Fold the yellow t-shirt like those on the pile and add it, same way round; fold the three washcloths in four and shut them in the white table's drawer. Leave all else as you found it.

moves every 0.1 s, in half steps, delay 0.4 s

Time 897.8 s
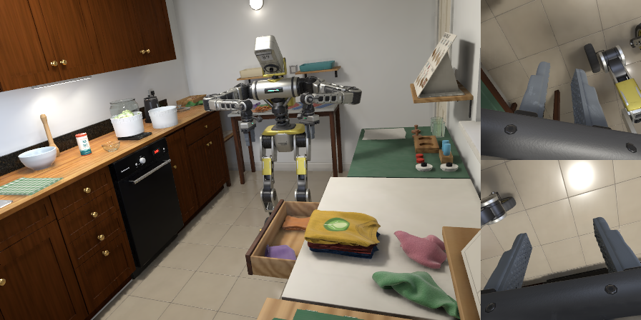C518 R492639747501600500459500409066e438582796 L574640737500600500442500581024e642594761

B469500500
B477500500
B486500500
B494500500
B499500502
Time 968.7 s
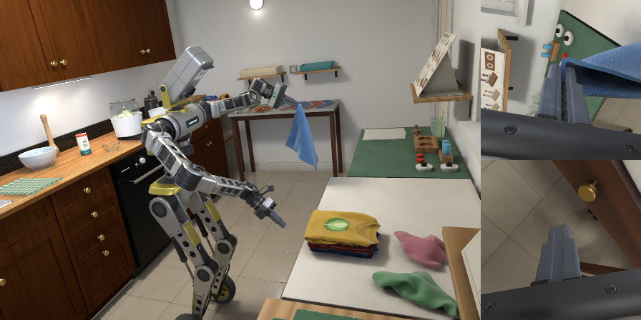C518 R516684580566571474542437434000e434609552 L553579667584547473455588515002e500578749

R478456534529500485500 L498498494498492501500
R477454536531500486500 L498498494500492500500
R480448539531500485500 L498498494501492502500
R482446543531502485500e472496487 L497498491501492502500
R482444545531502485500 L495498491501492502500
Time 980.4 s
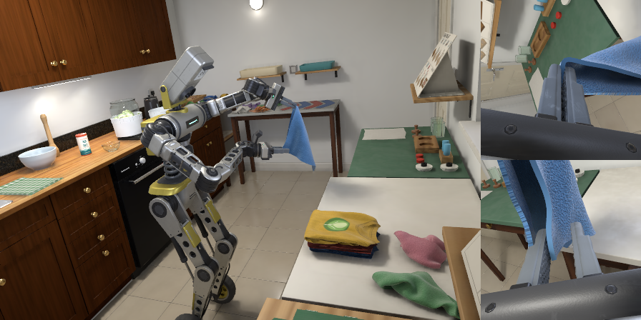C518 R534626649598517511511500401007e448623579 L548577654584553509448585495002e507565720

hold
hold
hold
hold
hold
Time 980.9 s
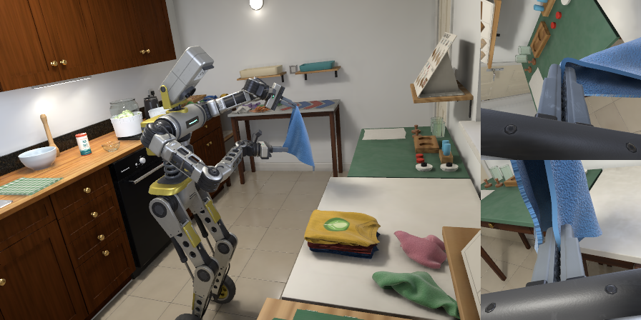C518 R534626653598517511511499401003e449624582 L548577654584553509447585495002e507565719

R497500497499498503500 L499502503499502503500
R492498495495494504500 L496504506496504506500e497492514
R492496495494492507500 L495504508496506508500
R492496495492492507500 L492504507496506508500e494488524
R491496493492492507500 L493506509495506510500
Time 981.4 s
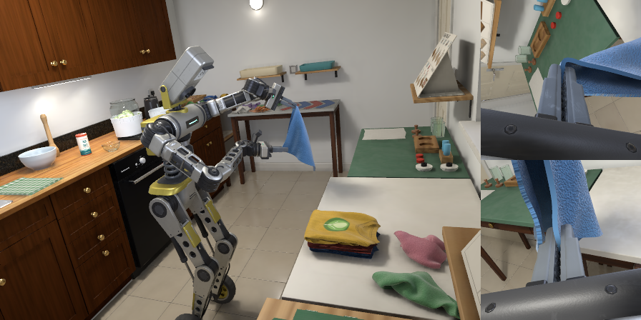C518 R534626653598517511511500401003e449624582 L548577654584553509447585495002e507565719

R489496493492490507500 L493506509495508510500
R488494491490490508500 L491508512496510512500
R486494490488488509500 L490508512496510512500
R485492488489486510500e504462469 L490508514494510513500
R485492488487486511500e505456466 L488510515492512514500
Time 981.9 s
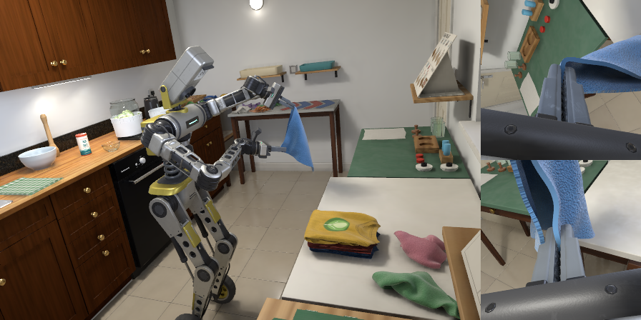C518 R531625651596523516518495402003e449621577 L546579656581558503442581495002e506563725

R483492487485484512500 L487512517493514515500
R480492486484484514500 L488512519494516517500
R479488482484482514500 L486512520492516518500
R478488480484482514500 L485514523492516518500
R477486479482480515500 L486516524492516520500
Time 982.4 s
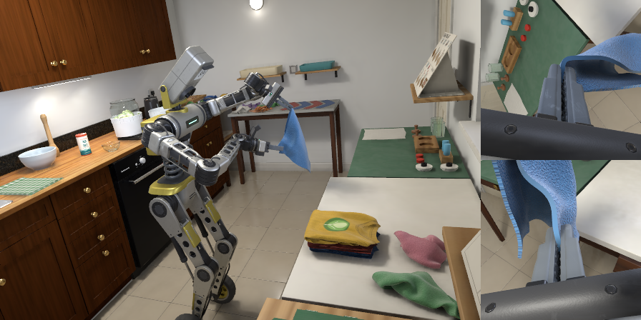C518 R527623648590535525531486406003e449612569 L543581660573568490432573498002e505565733

R477486479481480518500 L484518525492518520500
R478484480481480518500 L484520525490518521500
R479482482483480517500 L483520523490518521500
R480480482483480517500 L482522521492518520500
R480480482481480518500 L480526520492518520500
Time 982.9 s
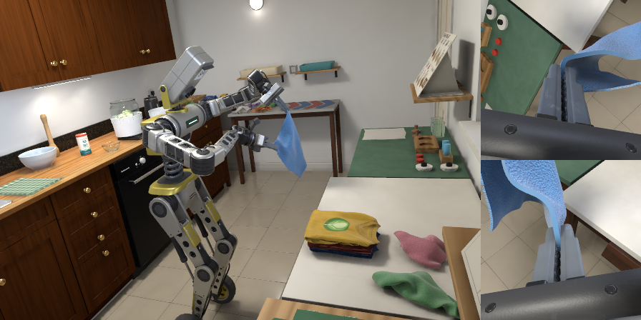C518 R521620643581549532547478414003e448599560 L540584666560577477421562504002e501570745

R482478485482480515500 L480526520492516520500
R483478487482480515500 L481524518492516518500
R483478489484482514500e501458502 L481524513492516518500
R485480493486482514500e501460504 L481522511494516517500
R487484494486484514500 L483520511493514515500
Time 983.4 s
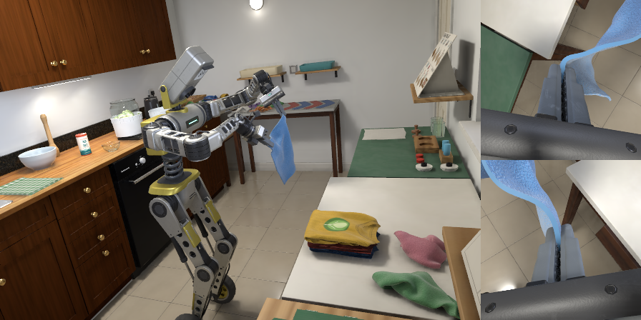C518 R515615638564569535567474431003e447583555 L535591673537584461412546514002e495575756

R487486494486484514500 L484518508493514515500
R490486495487486511500 L486516507495512515500
R490488495488488509500 L485514505496510512500
R490490497490490508500 L487512505495510510500
R492490496492490507500 L489510506497510510500
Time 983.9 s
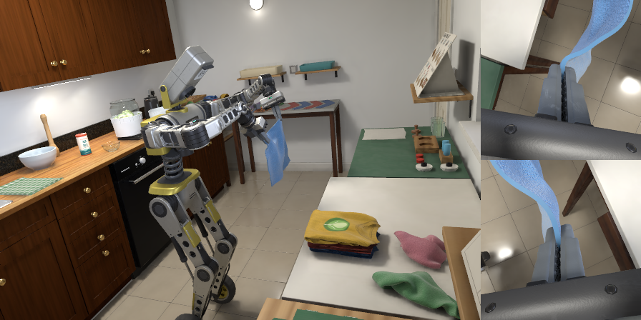C518 R511609635548581534580475446003e447573555 L530597676518585451409533524002e490578762

R493490498492490507500 L491510505497508510500
R493492498492492507500 L491510503496506508500
R494492500494492507500 L491508503496506508500
R496494499494492507500 L492506503498506507500
L494504502499504504500
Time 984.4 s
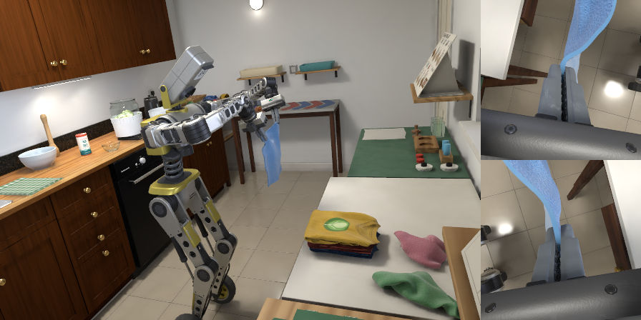C518 R508606634538588530588477458003e448568557 L526600678504584446409525532002e488580764

hold
hold
hold
hold
hold
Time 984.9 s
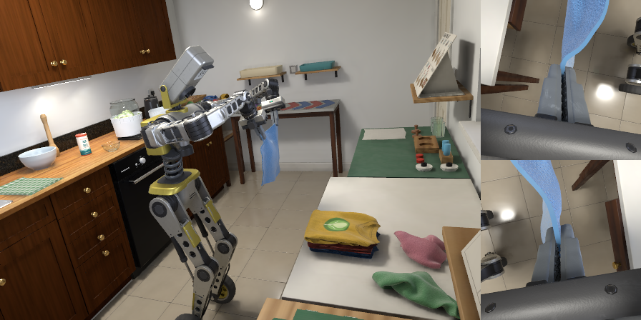C518 R507605634532591528591479464003e450566560 L524602678497583444409520535002e487581765

hold
hold
hold
hold
hold
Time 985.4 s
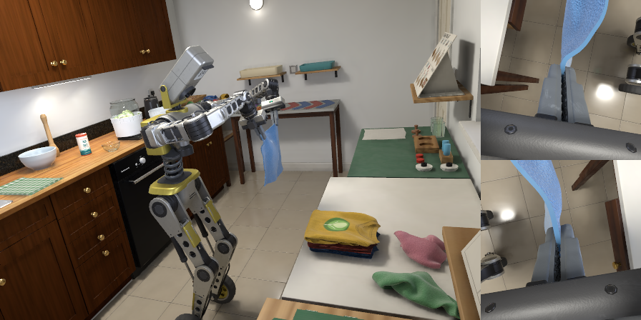C518 R507605634532591528591479464003e450566560 L524602679497583444409520535002e487581765

hold
hold
hold
R498498501
hold
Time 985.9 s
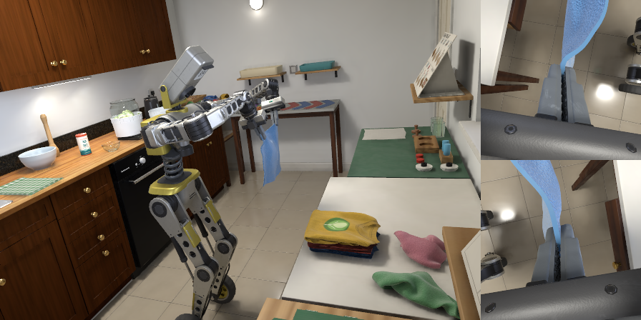C518 R507605634532591528591479464003e450566560 L524602679497583444409520535002e487581765

R500500500
hold
hold
hold
hold
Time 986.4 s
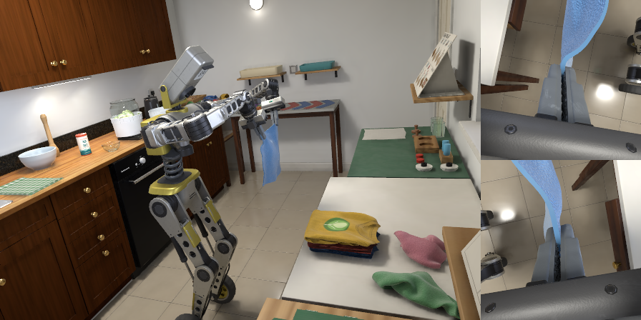C518 R507604634532591528591479464003e450566560 L524602679497583444409520535002e487581765

hold
hold
hold
hold
hold
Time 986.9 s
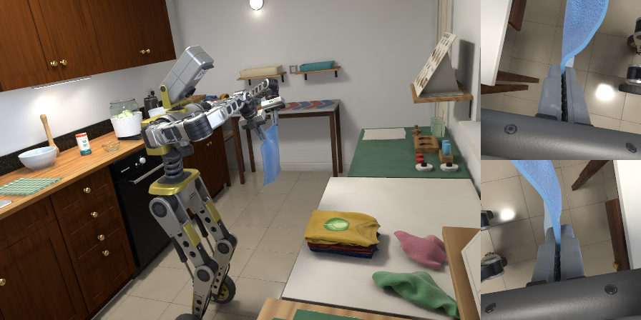C518 R507605634532591528591479464003e450566560 L524602679497583444409520535002e487581765

hold
B501500500
B506500500
B515500500
B525500500
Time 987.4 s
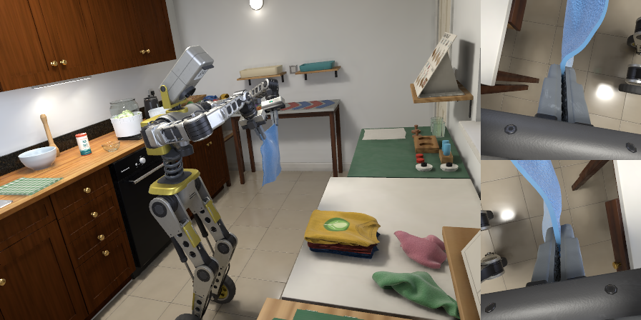C518 R507605634532591528591479464003e450566560 L524602679497583444409520535002e487581765

B534500500
B542500500
B549500500
B555500500
B561500501
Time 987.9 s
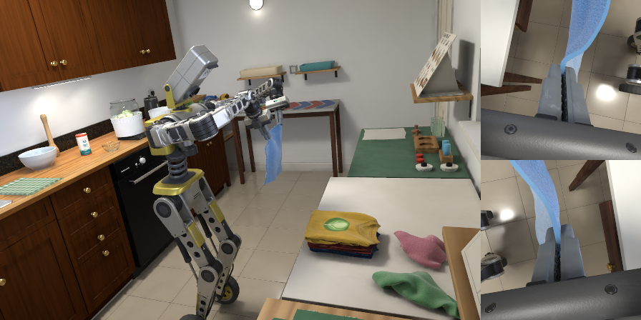C518 R514605631532591528591479464003e456566557 L531602676497583444409521535002e493581763

B565500501
B567500500
B568500500
B568500500
B567500501
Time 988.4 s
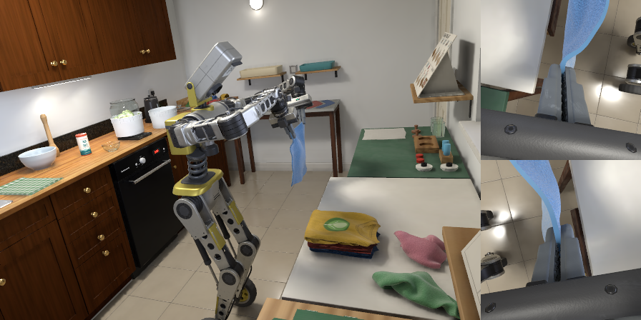C518 R542605621532591528591479464003e481566548 L559602666497583444409521535002e519581753

B564500501
L500500500 B560500500
B555500500
B550500500
B542500500
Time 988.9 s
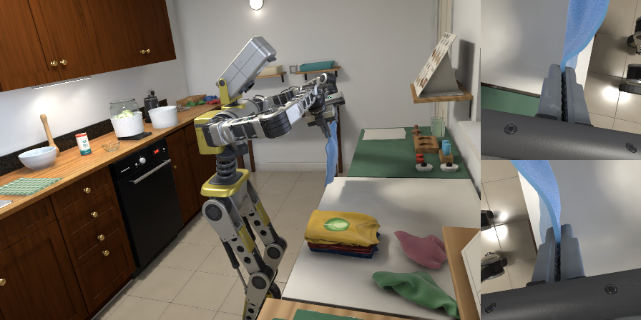C518 R577605608532591528591479464003e516566535 L594602653497583444409520535002e553581740

B534500500
B525500500
B516500500
B507500500
hold
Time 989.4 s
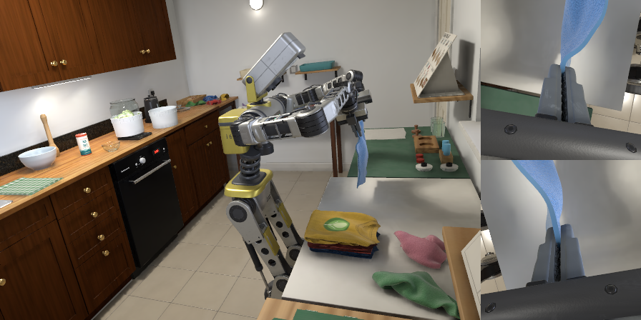C518 R603605598531591528591480464003e544566524 L620603643497583444409520535002e581581730

hold
hold
hold
hold
hold
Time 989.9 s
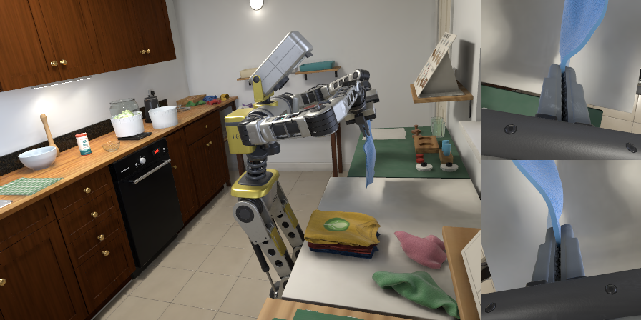C518 R608605596532591528591479464003e551566522 L625602641497583444409520535002e588581727

hold
hold
hold
hold
hold
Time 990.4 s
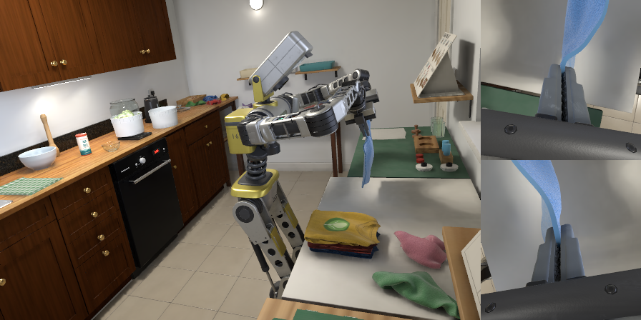C518 R608605596532591528591479464003e551566522 L625602641497583444409520535002e588581727

hold
hold
hold
hold
hold
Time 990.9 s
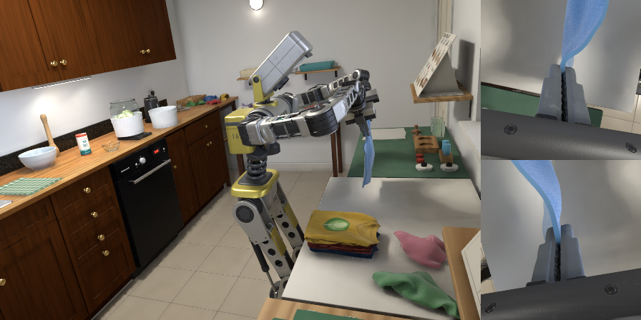C518 R608605596532591528591479464003e551566522 L625602641497583444409520535002e588581727

hold
hold
hold
hold
hold
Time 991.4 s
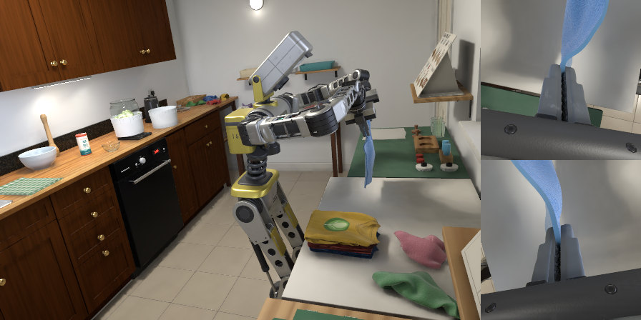C518 R608605596532591528591479464003e551566522 L625602641497583444409520535002e588581727

hold
hold
hold
hold
hold
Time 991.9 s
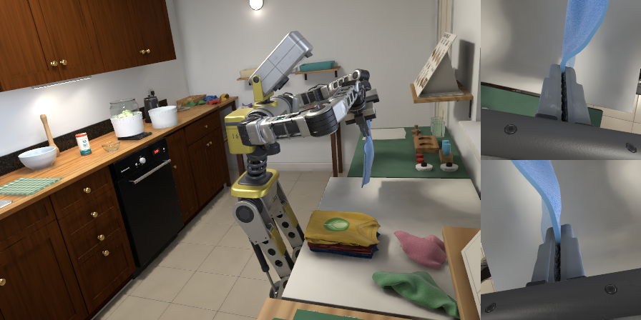C518 R608605596532591528591479464003e551566522 L625602641497583444409520535002e588581727

hold
hold
hold
hold
hold
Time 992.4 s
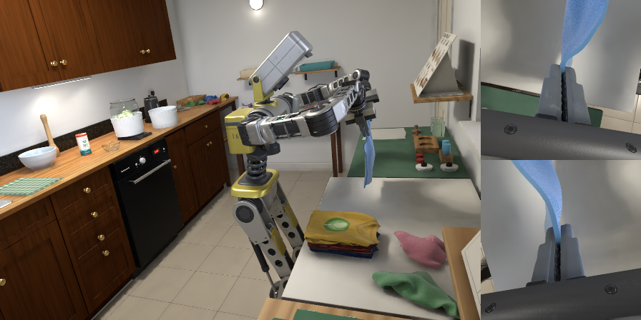C518 R608605596532591528591479464003e551566522 L625602641497583444409520535002e588581727

hold
hold
hold
hold
hold
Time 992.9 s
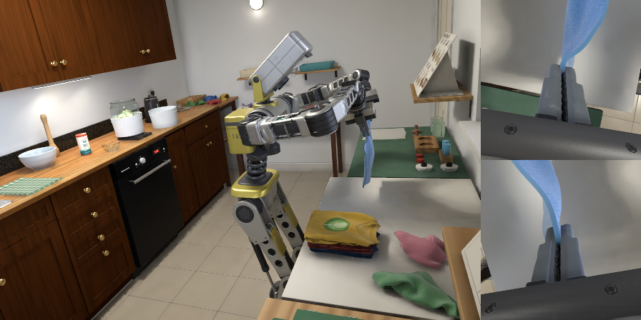C518 R608605596532591528591479464003e551566522 L625602641497583444409520535002e588581727

hold
hold
hold
hold
hold
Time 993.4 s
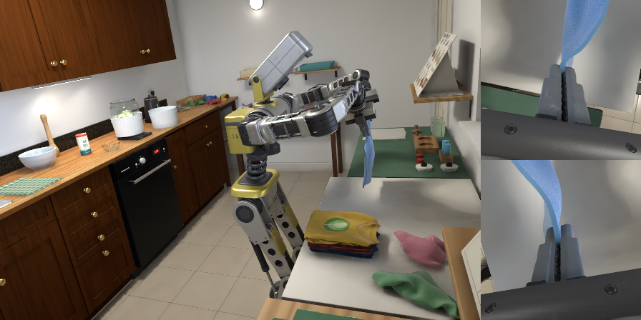C518 R608605596532591528591479464003e551566522 L625602641497583444409520535002e588581727

hold
hold
hold
R492504503501500502500 L496504506501500502500
R485508505502500506500 L490508512502500506500
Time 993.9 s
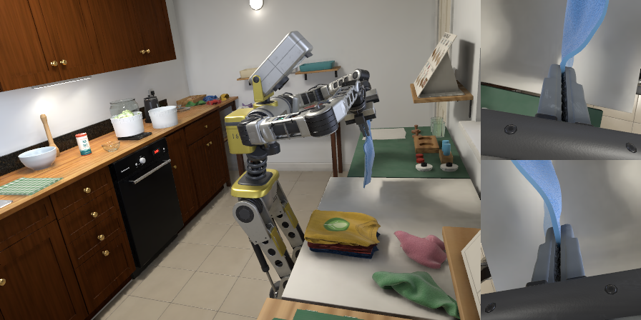C518 R608605596532591528591479464003e551566522 L625602641497583444409520535002e588581727

R482510504503498508500 L488512515502502506500
R482512504503498508500 L490512514502502506500
R485514505503500508500 L490514514503502508500
R489516504503500509500 L492516513503500508500
R492520501503500509500 L495520510503500509500
R497522499503500508500 L498522507503502509500
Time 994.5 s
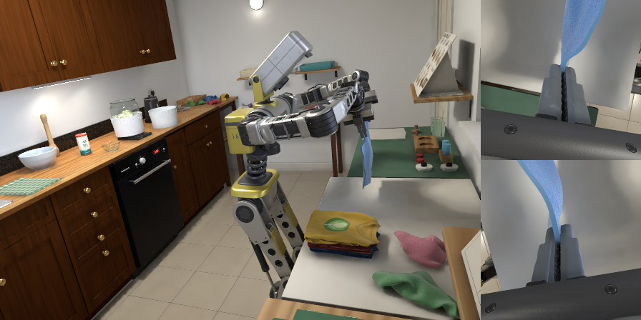C518 R605606597529591529592483464003e551567521 L623604643495583445408518535002e586582729

R505526496503500508500 L503526503505502507500
R512530493503498508500 L511530500505500507500
R516534492503498508500 L518534496503500508500
R520534491503500508500 L521536493503500508500
R524532489502500506500 L523536492502500506500
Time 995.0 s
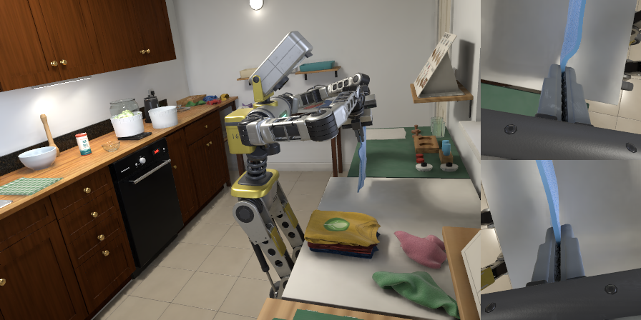C518 R603611598522592532592490463003e551570521 L622609646488584447408510537002e585583730

R526530490501500504500 L526534490501500504500
R530530489 L530530489501498504500
R531530487501500502500 L534530488
R533528486501500502500 L536528487503500501500
R536528487501500502500e509510512 L536528487503500501500
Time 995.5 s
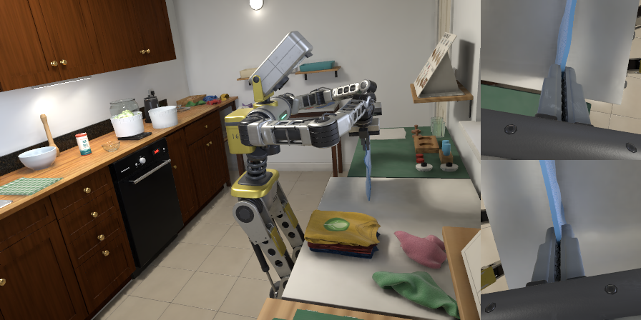C518 R607620595516593534593497464003e552576522 L626618645483585450407504537002e589586726

R534528488501500502500 L534530488501500502500
R530528489 L532530488
R528530488 L528530490
R526528489499500498500 L526528490499500498500
R523526492499500496500 L524526491
